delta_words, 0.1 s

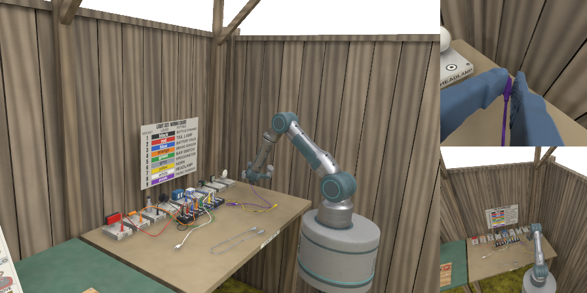R 230 679 2050, 4 35 94, 100 4 -6, 10. Base. Camera 1619, 1 23 97, 100 -5 0

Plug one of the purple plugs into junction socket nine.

R right 2 up 38 near 24 cw 7 tipleft 8 close 5 B500500500
